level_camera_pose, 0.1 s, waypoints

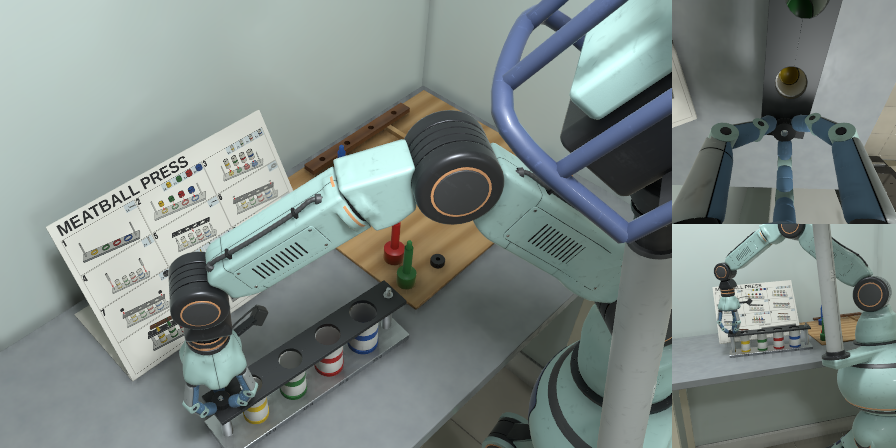R -176 1012 607, 0 100 0, 29 0 -96, 22, tips 0 -18 146, 17 9 146, -17 11 146. Base. Camera 1128, 0 73 69, 100 0 0
R456753402500600500529500404022t500500500i500500500m500500500 B500500500

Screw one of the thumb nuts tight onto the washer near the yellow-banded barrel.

R456753402500600500479500402007t500510495i489494494m511491494
